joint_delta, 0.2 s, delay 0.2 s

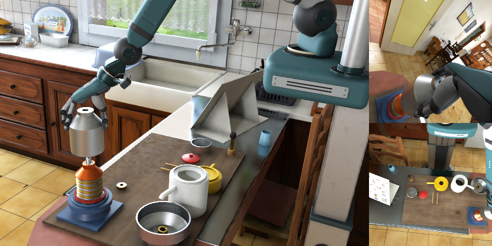R joints -33 53 95 -5 0, 576 353 305, 0 0 -100, 84 54 0, 88, tips 15 -2 125, 21 103 125, 4 101 126. Torso joints 980. Camera -49 1162 750, 35 -85 -39, -91 -40 6

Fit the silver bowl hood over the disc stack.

R501546479476499485t500525501i499487503m501489501
